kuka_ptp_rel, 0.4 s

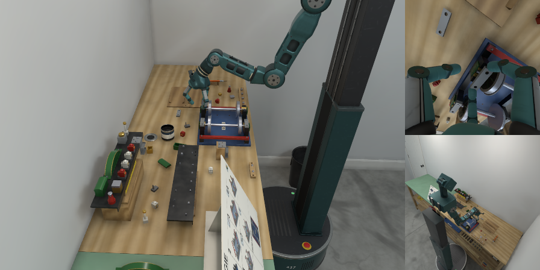R joints 11 12 98 7 -71 169, 506 -68 91, 0 -1 -100, -100 0 0, 59, tips 0 -33 144, 35 20 146, -35 20 146. Torso joints 818. Base. Camera 447 1264 854, 3 -81 -58, -100 -4 1

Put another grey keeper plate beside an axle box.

PTP_REL {A1 0.48, A2 -0.11, A3 -0.54, A4 0.70, A5 0.41, A6 -0.26}
GRIP(44.1)
